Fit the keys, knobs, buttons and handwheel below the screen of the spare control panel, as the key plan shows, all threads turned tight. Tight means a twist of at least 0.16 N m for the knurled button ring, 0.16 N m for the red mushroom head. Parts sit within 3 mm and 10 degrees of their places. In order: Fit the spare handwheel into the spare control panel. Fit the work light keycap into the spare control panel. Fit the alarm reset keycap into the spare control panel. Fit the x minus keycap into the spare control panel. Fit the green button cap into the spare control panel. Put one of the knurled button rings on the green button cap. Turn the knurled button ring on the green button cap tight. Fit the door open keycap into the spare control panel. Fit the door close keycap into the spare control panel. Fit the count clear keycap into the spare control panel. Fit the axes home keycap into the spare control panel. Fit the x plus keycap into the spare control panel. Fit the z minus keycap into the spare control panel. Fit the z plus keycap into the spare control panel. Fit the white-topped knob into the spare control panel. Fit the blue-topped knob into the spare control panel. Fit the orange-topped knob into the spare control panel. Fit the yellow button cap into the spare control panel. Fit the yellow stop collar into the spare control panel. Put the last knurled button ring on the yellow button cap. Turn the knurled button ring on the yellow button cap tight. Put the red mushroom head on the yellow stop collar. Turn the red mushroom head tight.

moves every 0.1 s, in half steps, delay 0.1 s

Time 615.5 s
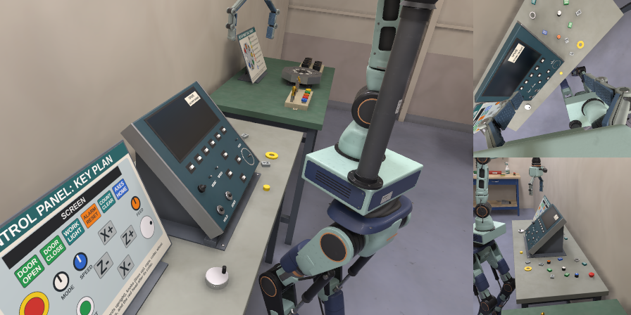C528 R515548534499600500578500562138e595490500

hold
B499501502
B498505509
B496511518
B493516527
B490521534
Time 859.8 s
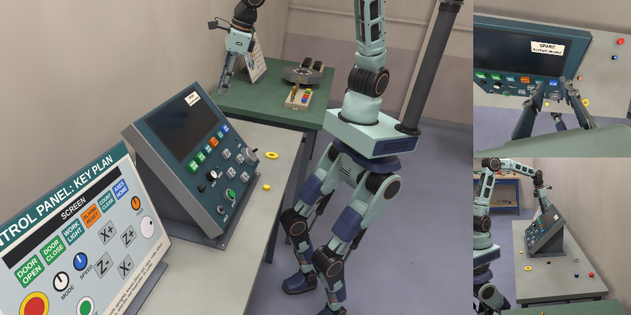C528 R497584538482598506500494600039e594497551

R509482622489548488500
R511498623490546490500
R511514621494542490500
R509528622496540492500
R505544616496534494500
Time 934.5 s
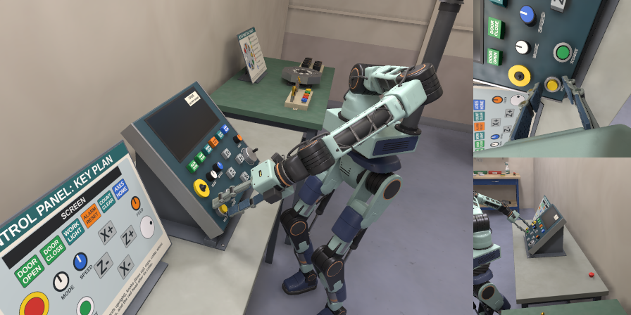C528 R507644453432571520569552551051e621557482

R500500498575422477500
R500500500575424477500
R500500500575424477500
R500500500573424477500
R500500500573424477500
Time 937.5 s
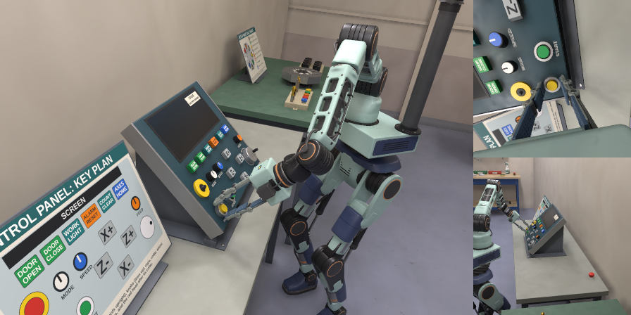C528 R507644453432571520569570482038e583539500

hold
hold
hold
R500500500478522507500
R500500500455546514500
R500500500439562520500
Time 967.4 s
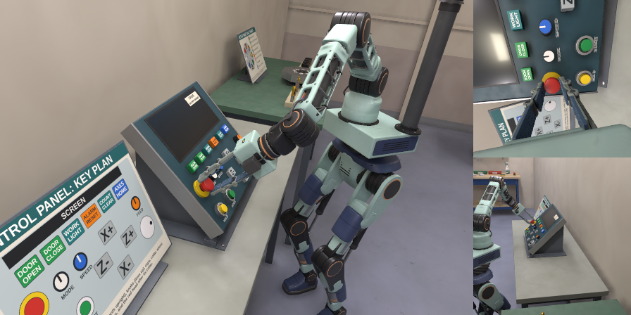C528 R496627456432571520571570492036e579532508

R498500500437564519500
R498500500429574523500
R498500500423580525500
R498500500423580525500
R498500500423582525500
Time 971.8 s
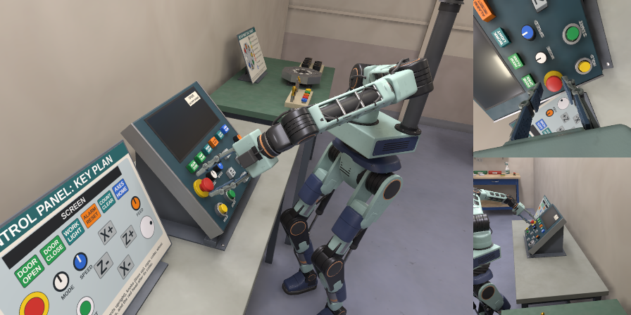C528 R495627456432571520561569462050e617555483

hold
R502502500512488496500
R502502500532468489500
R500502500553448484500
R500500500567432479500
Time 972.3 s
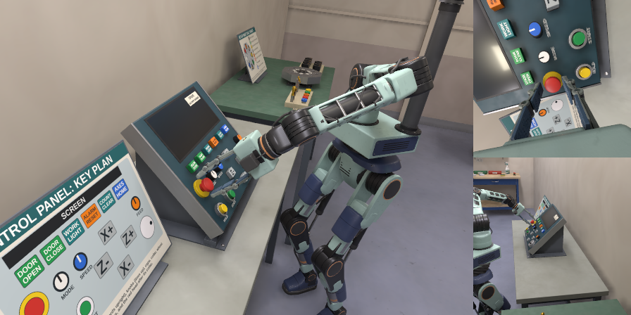C528 R496628456432570521569571484050e616554483

R500500500571426477500
R500500502573422475500
R500502500575422475500
R500500500575424477500
R500500500575424477500
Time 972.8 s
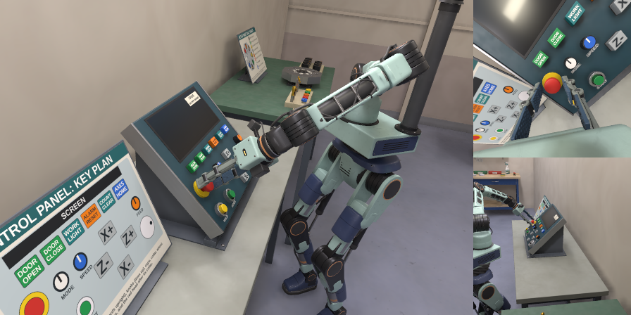C528 R496628456432571521559535573050e611547487

R500500500575422477500
R500500500573424477500
R500500500575424475500
R498500500573424475500
R500500500573424477500
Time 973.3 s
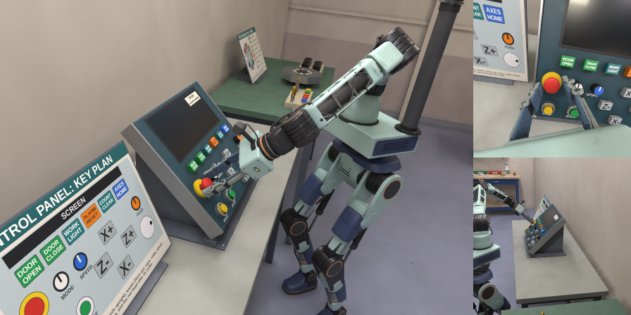C528 R495628456432571520484458589050e603539492

R500500502575424477500
R500502500573424477500
R498500498575422475500
R500500500575424475500
R500500500573424477500
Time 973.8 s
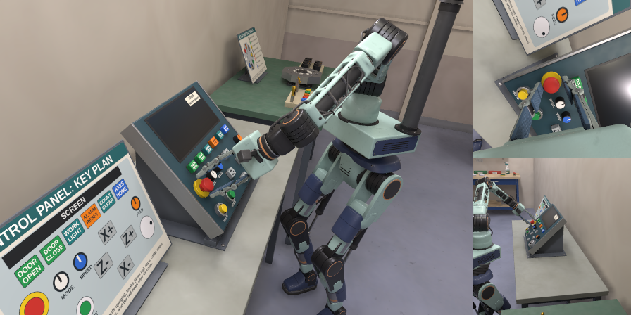C528 R495627456432571521433429521050e598536495

R500500502573422477500
R500500502575422477500
R500502500575424477500
R500500498571428479500
R500500500561438480500
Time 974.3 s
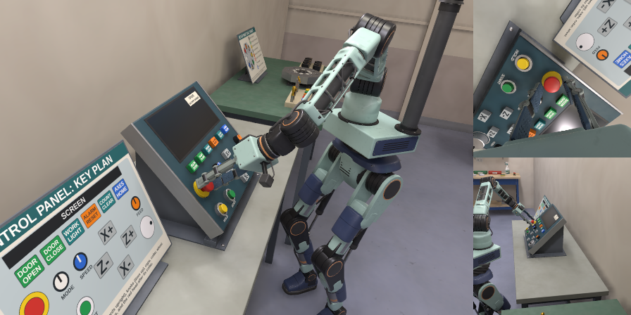C528 R495628456432570521440463429050e591533499

R500500500541458486478
R500500500518480493500
R500500500
hold
hold
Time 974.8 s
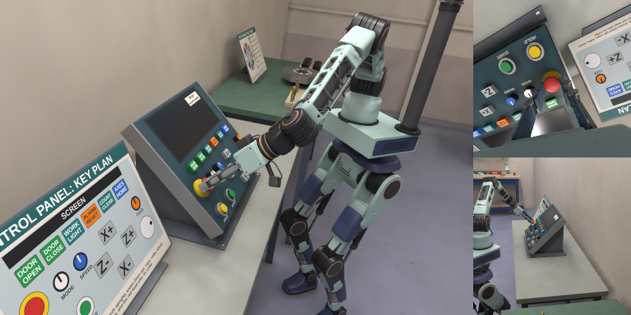C528 R495627456432571520460487409037e588533501

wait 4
R500502500
R500504500
R500506500
hold
hold
R500506500480522507500
R500506500455546514500
R500506500439564520500
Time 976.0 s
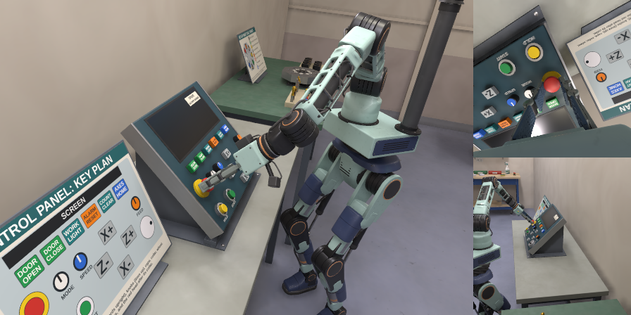C528 R495627456432571521454481413036e589533501

R500506500429572521500
R500506500425576523500e529508481
R500504500425578525500
R500504498423580525500
R498504498423578525500
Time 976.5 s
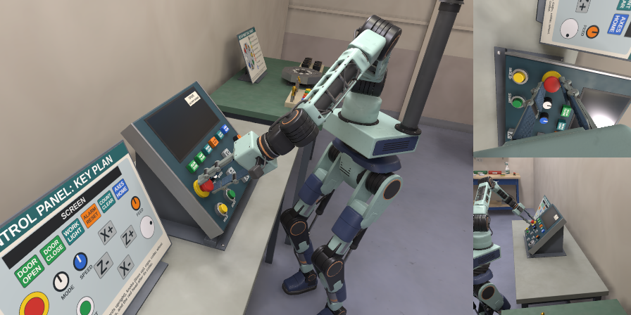C528 R496628456433571521426434485036e595535497

R498504498425578525500
R498502498425580527500
R498502500425578527500
R498502500425578525500
R498500500427578525500
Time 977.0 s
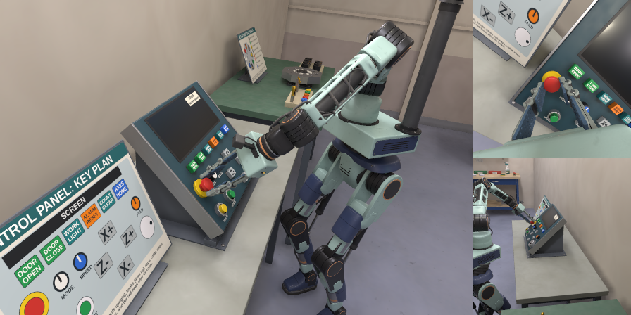C528 R496628456432571520473451583036e603539492

R498500500427578525500
R498500500427578525500
R498500502425580525500
R498500502427578525500
R498500502429578525500
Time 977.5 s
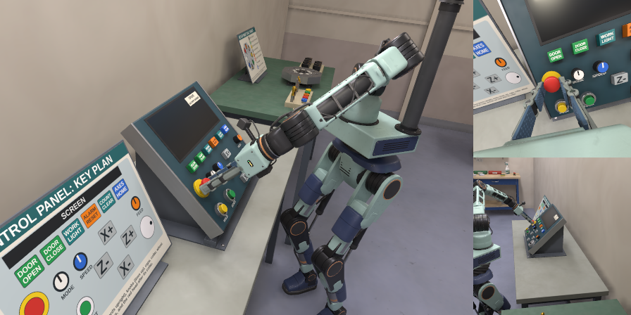C528 R496628456433571520539512591036e608543488

R498500502435568521500
R498500504445558518500
R500500504457546514500
R500500504463540513500
R500500504467538513500
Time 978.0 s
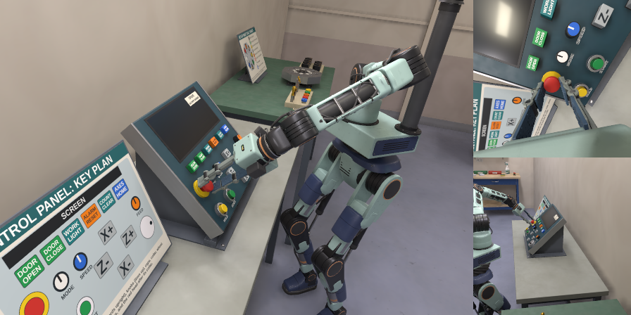C528 R496628455433571520573559535036e613549485

R500500504469534513500
R500500504480522507500
hold
hold
R500500504500502502511
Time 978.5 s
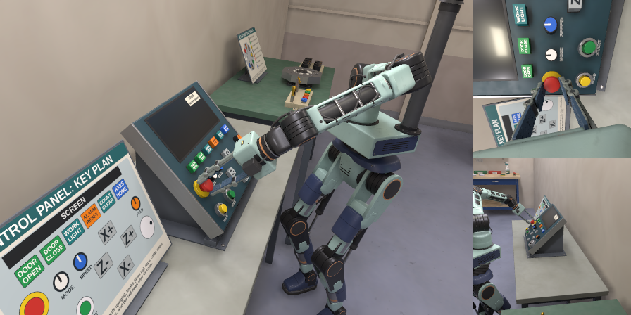C528 R495628455433571520573568504036e615552484

hold
hold
hold
R502498498
R512488496
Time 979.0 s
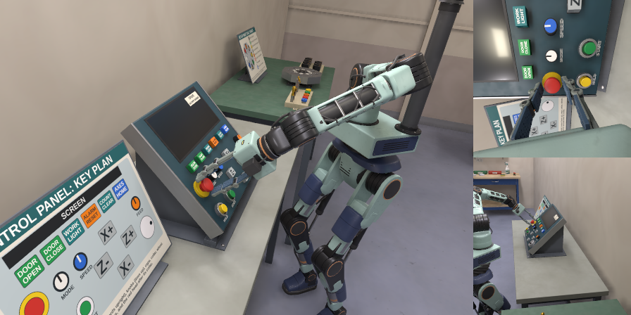C528 R495628456432570521572569503048e615553484

R524476493
R543458488
R555444482500500500523
R555442482
R547450486
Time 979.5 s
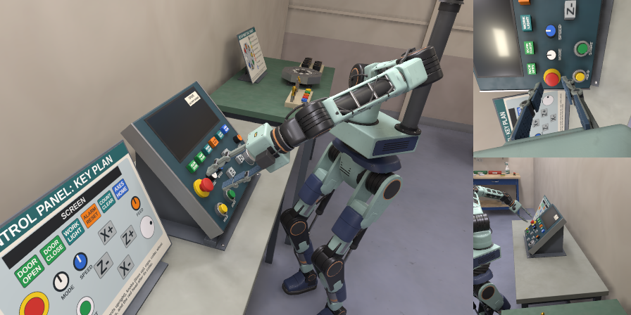C528 R506618453432570520572569503050e625545486

R534464489
R524476493
R512488496
hold
hold
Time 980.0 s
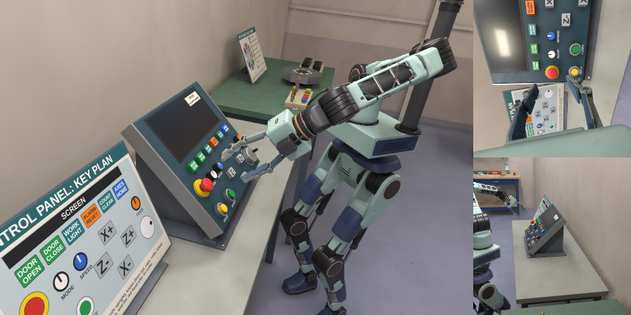C528 R513611451432570520572569503071e629542488

hold
hold
hold
hold
hold
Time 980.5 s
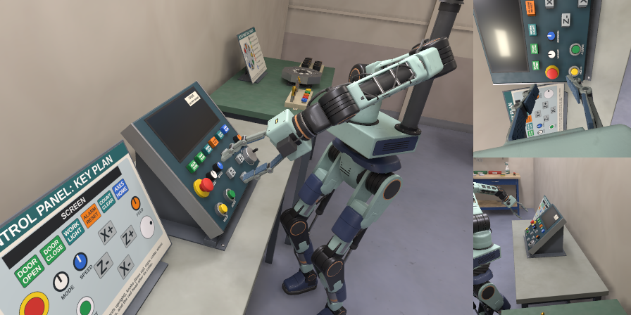C528 R512611451432570520572569503071e629543487

hold
hold
hold
hold
hold
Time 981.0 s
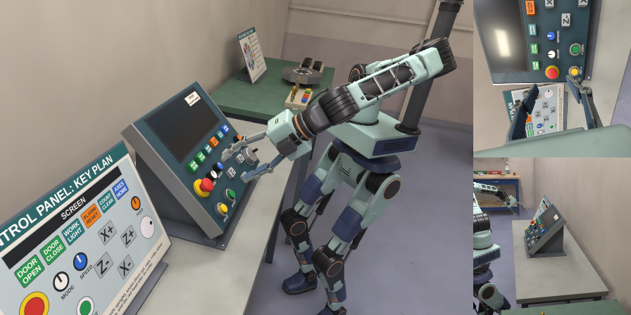C528 R512611451432570520572569503071e629543487

done
